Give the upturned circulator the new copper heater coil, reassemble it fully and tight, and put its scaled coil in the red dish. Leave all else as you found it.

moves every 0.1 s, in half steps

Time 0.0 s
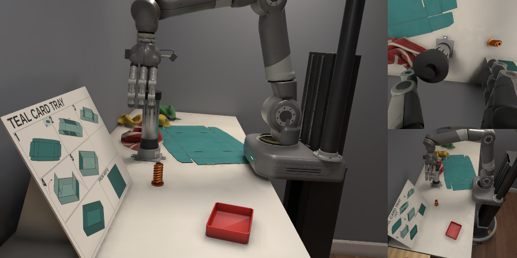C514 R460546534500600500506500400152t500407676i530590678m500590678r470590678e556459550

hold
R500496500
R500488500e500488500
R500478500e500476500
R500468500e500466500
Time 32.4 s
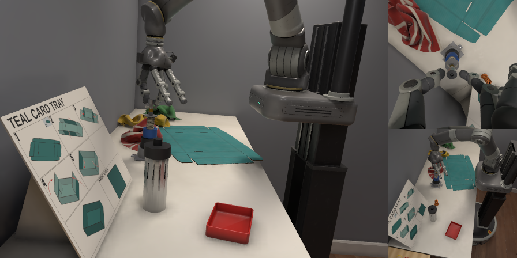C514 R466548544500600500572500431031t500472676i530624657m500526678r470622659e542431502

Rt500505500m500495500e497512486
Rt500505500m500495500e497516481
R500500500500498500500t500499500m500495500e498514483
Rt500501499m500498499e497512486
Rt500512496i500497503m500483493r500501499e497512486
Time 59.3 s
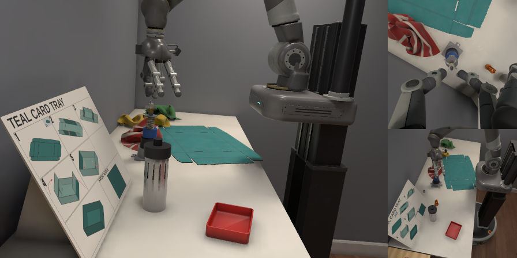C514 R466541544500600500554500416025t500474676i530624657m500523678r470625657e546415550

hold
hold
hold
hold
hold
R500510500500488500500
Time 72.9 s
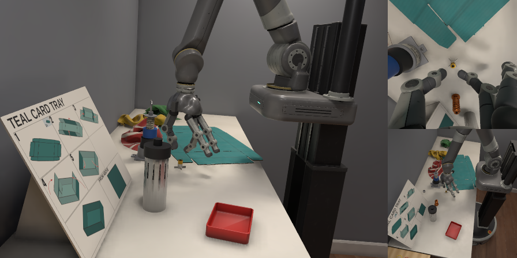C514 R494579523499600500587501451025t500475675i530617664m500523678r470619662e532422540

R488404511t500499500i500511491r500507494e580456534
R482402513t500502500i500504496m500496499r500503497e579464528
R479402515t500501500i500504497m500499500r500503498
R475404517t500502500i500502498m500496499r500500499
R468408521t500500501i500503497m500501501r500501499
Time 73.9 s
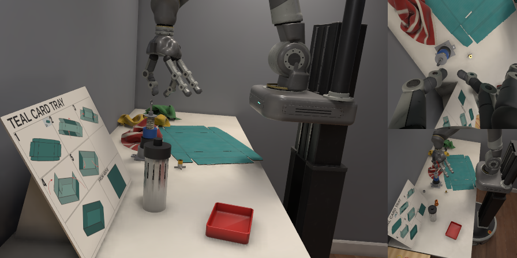C514 R472539540500600500588500452023t500476676i530624658m500522678r470620661e553412550

R446526540500500500500r500503497
R467548523r500503497
R486562512r500503497
R497562504r500503497
R500554500r500503497
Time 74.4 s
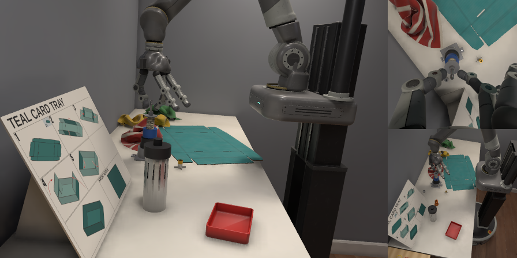C514 R466553544501600500587499452023t500476676i530624658m500522678r470617664e539417552

R500536500
R500518500t500504500m500495500r500508493
R502506499t500505500
Rm500495500
Rt500505500m500494500
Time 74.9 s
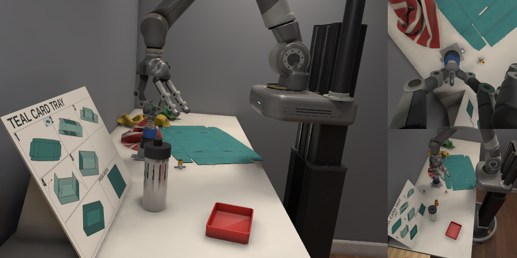C514 R466557544500600500587500452016t500479676i530624658m500518678r470620661e536419552

Rt500505500m500495500
Rt500499500m500495500
Rt500502499m500496499
Rt500506497i500498501m500492496r500501499
Rt500510496i500494505m500488494r500497503
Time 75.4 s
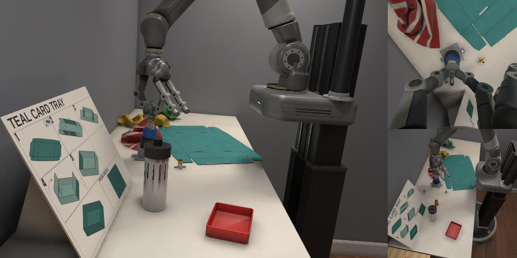C514 R466557544500600500588500452012t500480676i530621660m500515678r470620661e536419552

R500500500i500491507m500488495r500493505
R500486500i500492506r500492506
R500468500i500495504r500492506
R500444500i500498501r500492505
R502424499r500493505
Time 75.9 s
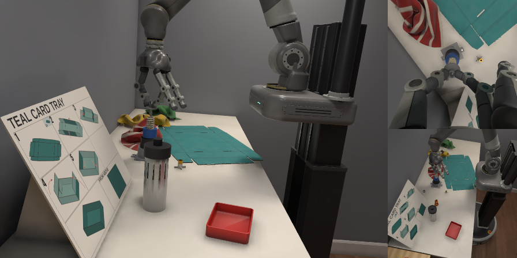C514 R466550544500600500587500452011t500481676i530609670m500514677r470610669e540417552

R505422488
R510434475i500496503r500496502
R517466453i500494504r500501499
R524498436
R528530430i500501499r500498501
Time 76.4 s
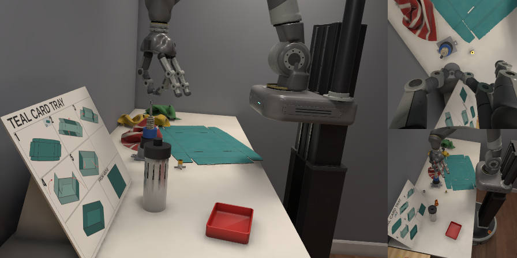C514 R470538533500600500587500452010t500481676i530603673m500514677r470607671e550413550

R526554436i500501499
R520574450
R513588464i500497501m500490496r500497502
R511594472
R511596477i500496502e440530474
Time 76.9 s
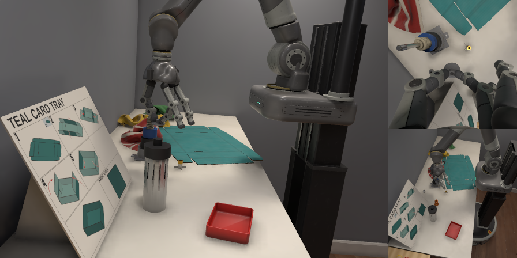C514 R475561521501600501587500451010t500481676i530602673m500514677r470602674e539418545

R510598479i500495502r500500499e440536470
R508598480e436542472
R507596483i500495502r500500499e436546472
R506592486i500496502r500496502e439548468
R505580488r500494503
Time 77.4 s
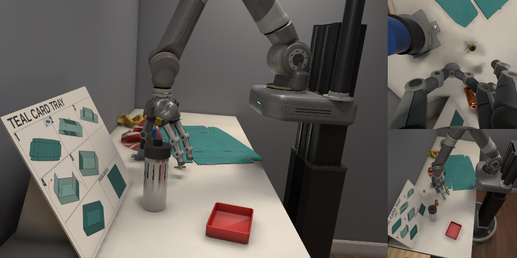C514 R477585516501600500587500451010t500481676i530596676m500514677r470600674e521430536

R503562492
R501538497
R502518499
hold
hold
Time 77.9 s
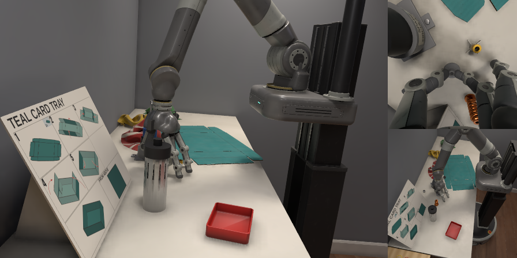C514 R477595515500600500587500452010t500481676i530594677m500514677r470595676e515436532

hold
Rt500505498m500495498
Rt500501500m500499500
Rt500498500m500502500
Rt500497500m500503500
R500500500500502500500t500496500m500503500
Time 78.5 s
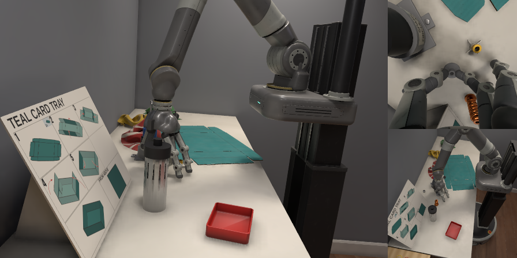C514 R477595515500600500587500451015t500479676i530594677m500517677r470595676e515436533

R500498500t500500499m500499500
R500484500t500492500i500513493m500508500r500512494
R501466502500502500500t500484500i500517491m500517500r500517491
R508440507500516500500t500481500i500517490m500521500r500521487
R517420516500536500500t500486500i500516489r500517487
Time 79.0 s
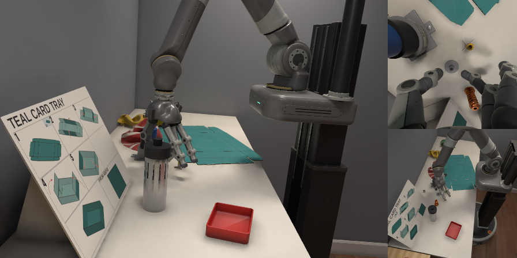C514 R478585516500600500582500443047t500464676i530611668m500534678r470614666e520431535

R530414528500562500500i500514489r500510492
R542418535500586500500i500511491r500508493
R545424540499600498500i500507495m500502500r500505496
R546426542501606497500
R543428541501606497500
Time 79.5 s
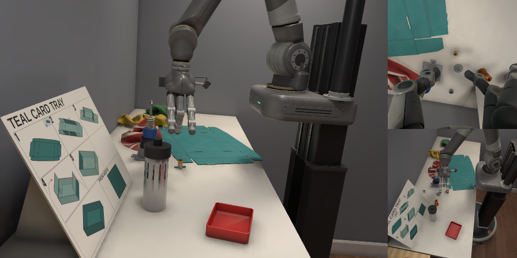C514 R490563526499600500508500400058t500459676i530625657m500539678r470624657e545415540

R539432538501606497500
R532434537501602497500
R527434536502600499500
R522438531501600497500
R517444529501600497500
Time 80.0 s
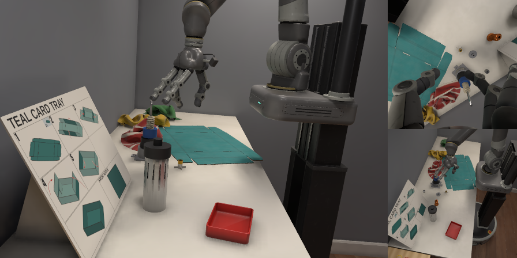C514 R498544535499600499421499439058t500459676i530624657m500540678r470624657e568409549

R510456529501600497500
R504472525502602499500
R496486522502602499500
R489494519500602500500
R481498516500602500500
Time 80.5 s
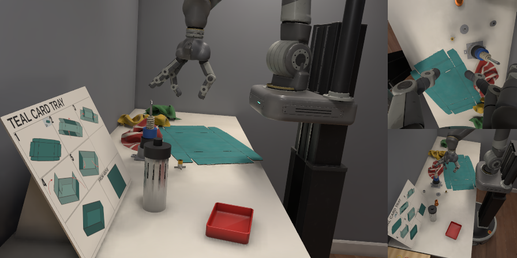C514 R497539542499600500406500533058t500459676i530624657m500540678r470624657e575408553

R478500513500602500500
R472500512500604500500
R464498509500604500500
R459500507500602500500
R453500504500602500500
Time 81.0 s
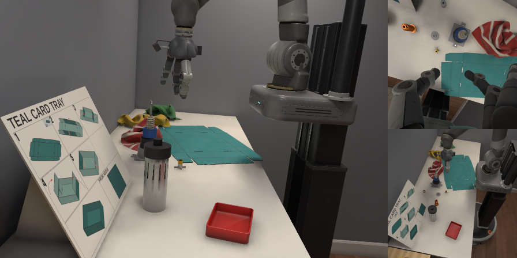C514 R488539544500600500478500598058t500459676i530624657m500540678r470624657e567409550

R450498503500602500500
R446498500501604502500
R443500497501604502500e455512473
R438502497501604502500
R438508497501604502500
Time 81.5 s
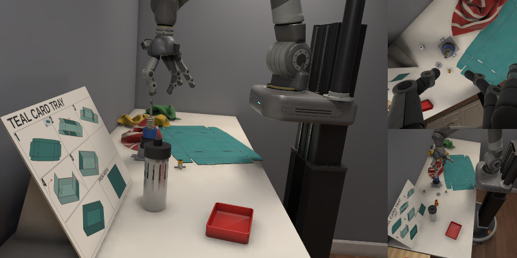C514 R472539544500600500572500570058t500459676i530624657m500540678r470624657e554412544

R451524500500602500500
R466544499499598503500
R481566498501592502500
R497580499501586502500
R502588499501586502500e452536441
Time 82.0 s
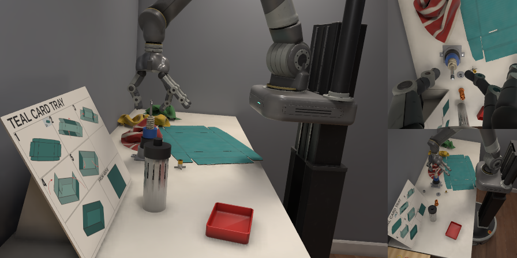C514 R465555544501600500599499485058t500459676i530624657m500540678r470624657e539419534

R503586501501584502500e451550412
R503578501501574502500e459562395
R503568501501564502500e465572390
R501548502499544503500e477562413
R501528502499524503500e487540448
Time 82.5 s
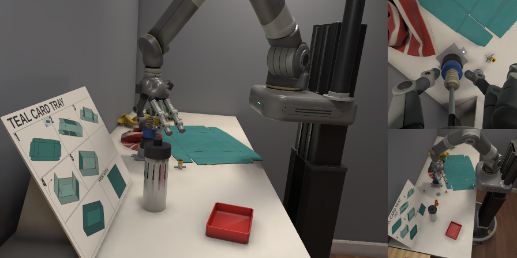C514 R465573544500600500573500432058t500459676i530624657m500540678r470624657e528436508

R501512502e495518478
R501504502500502500500
R500500500
hold
Rt500502500m500499500
Rt500505500m500496500
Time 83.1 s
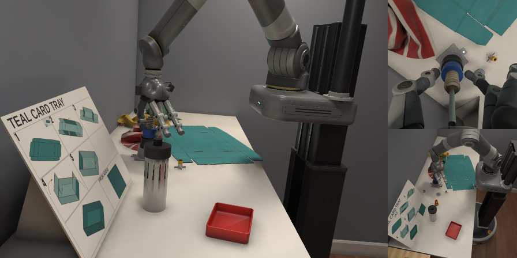C514 R466574544500600500572500430057t500459676i530624657m500539678r470624657e527439505

Re503504492
R500500500500498500500t500505500m500496500e503510483
Rt500505500m500496500e501510484
Rt500501500m500496500
Rt500499500m500496500e502508486
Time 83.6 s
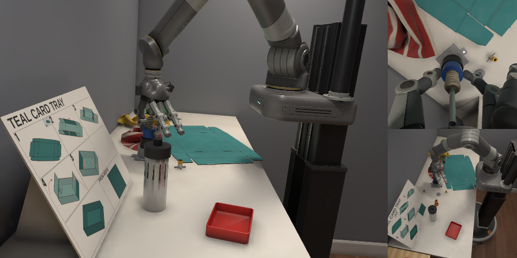C514 R465574544500600500572500431047t500464676i530624657m500534678r470624657e527440503

R502500499500498500500t500499500m500500501e504512482
Rt500507498i500499501m500492498r500498501e504512485
Rt500516496i500495504m500480494r500494505e502510486
R500500500500498500500t500523493i500493506m500469489r500493506e500510487
R500500500500468500500i500493506m500470489r500492506e501494506
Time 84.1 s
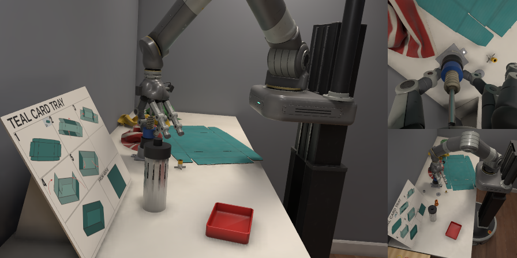C514 R466575544500600500576500435042t500465675i530619662m500531677r470619662e528444498

R500498500500426500500t500522493i500492506m500469489r500492506
R501498502500404500500i500492506r500492506
R501498502500398500500i500492506r500492505
R500498500500398500500i500492505r500492505
R500498500498400501500r500492505
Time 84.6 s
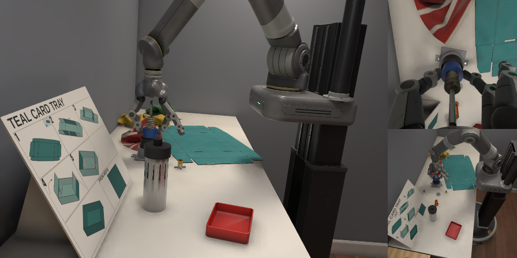C514 R466575544501600500598499521042t500466675i530608670m500531677r470607670e527436510

R500498500498400501500i500497502r500492505
R500498500500400500500i500495502r500492505
R500498500500400500500
R500498500498400501500
R500498500498400501500i500495503r500499500
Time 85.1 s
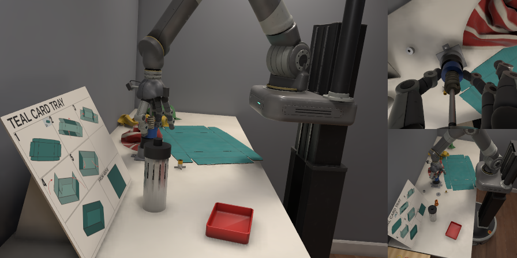C514 R466574544500600500536500593042t500466675i530601673m500531677r470598676e526430523

R500498500500400500500i500493503r500500499
R500498500500400500500
R500498500498400501500i500497501r500498501
R498498501497400499500
R499498498499400498500
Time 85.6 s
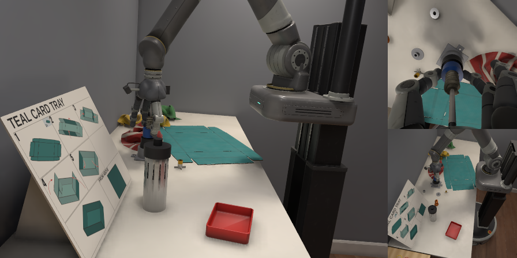C514 R465574544500600501443500582042t500466675i530595676m500531677r470596676e525427534

R499498498500400500500
R499498498498400501500
R499498498497400499500
R499498498499400498500
R499498498499400498500
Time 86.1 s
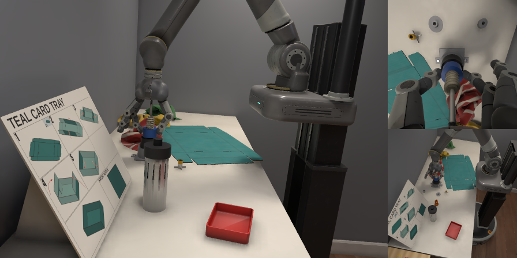C514 R465574544499600500400499498042t500466675i530595676m500531677r470595676e525426544

R499498498499400498500
R499498498499400498500
R501498497500400500500
R501498497500400500500
R501498497501400497500
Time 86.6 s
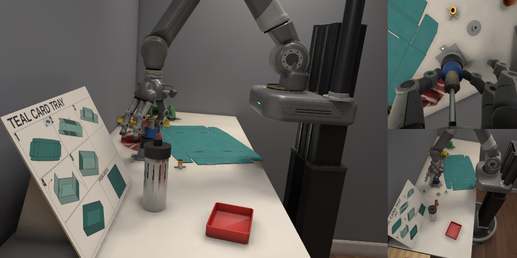C514 R465574544499600500446499416042t500466675i530595676m500531677r470595676e524426554

R501498497501400497500
R501498497500400500500
R502498499500400500500
R502498499502400499500
R502498499502402499500
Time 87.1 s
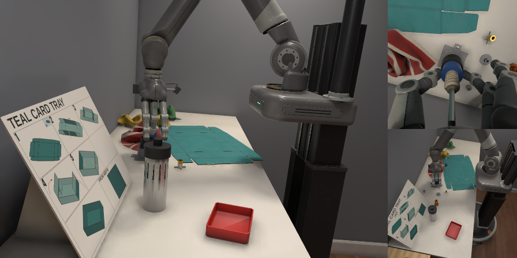C514 R465574544500600500540500408042t500466675i530595676m500531677r470595676e524427563

R502498499500400500500
R502498499500400500500
R500498500500402500500
R500498500501430502500
R500498500501472502500
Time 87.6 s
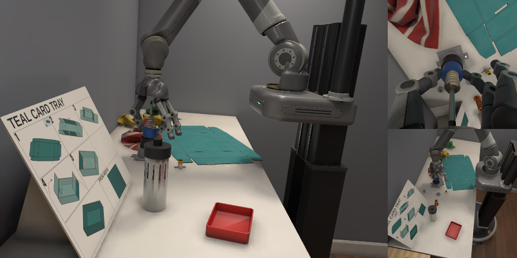C514 R466574544500600500594500466042t500466675i530595676m500531677r470595676e523429572

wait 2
Rt500514497m500479494
Rt500503499m500495499
Rt500499500m500501500
R500498500500508500500t500498500m500502500
R502498499500546500500t500497500m500503500
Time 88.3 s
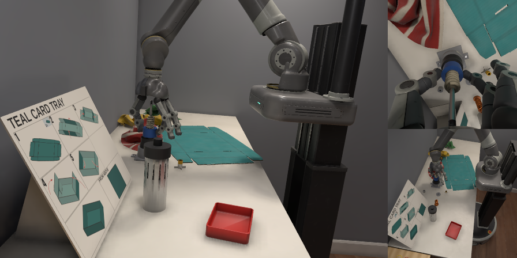C514 R465574544500600500593500463047t500464676i530595676m500533678r470595676e523429572

R502500499500586500500t500495500i500504498m500505500r500504498
R502500499500600500500t500495500i500515492m500505500r500516491
R500500500502602499500t500495500i500517491r500517490
R498500501502602499500t500498500i500516490r500516490
R497500499500604500500i500516489r500515489
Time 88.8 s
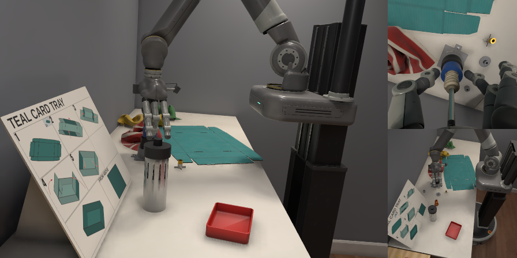C514 R466574544500600500536500407057t500458676i530609669m500538678r470610669e524427563

R500498500500602500500t500501500i500512490r500512491
R501498502500602500500i500509493r500509493
R500500500500602500500
R500500500500602500500i500502498
R500500500500602500500r500501499
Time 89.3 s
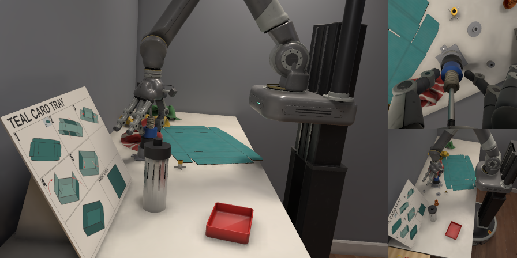C514 R465574544500600500433500426057t500459676i530625657m500539678r470623658e524426554

R500500500500602500500i500500499
R500500500502600499500i500505496
R500500500502602499500i500505496r500502498
R500500500501602502500
R501500502501602502500i500502498
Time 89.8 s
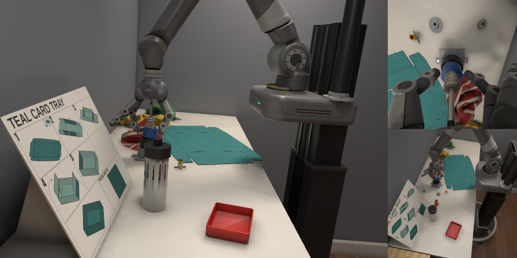C514 R465574544500600500402500517057t500459676i530624658m500539678r470623659e525426544

R501498502500600500500
R500500500500600500500r500503497
R500500500500602500500
R502500499500602500500
R502500499500602500500
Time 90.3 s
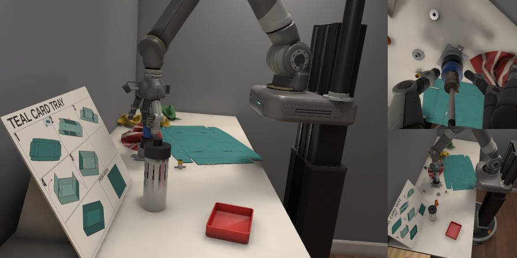C514 R465574544500600500452500588057t500459676i530625657m500539678r470623659e526427535

R501500502501602502500
R500500500501602502500e503510452
R502500499500600500500
R500500500500600500500
R500500500500602500500
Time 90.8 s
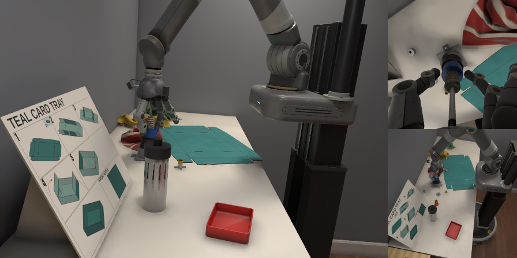C514 R466574544500600500557500582057t500459676i530625657m500539678r470622659e526430523

R500500500500602500500
R502502499502602499500
R500502500502602499500
R500500500500600500500
R500500500500600500500
